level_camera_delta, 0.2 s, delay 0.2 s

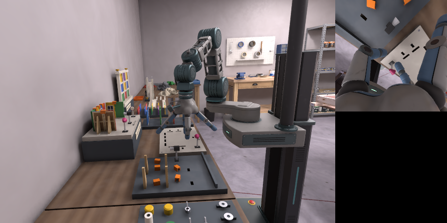R 70 301 790, 0 100 2, -2 -2 100, 36, tips 0 -27 157, 124 0 139, 0 28 158, -124 0 139. Base. Camera 402, -1 24 97, 100 5 0

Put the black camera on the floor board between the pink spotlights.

R453516448499499501501t500500500i500500500m500500499r500500500 B500500500
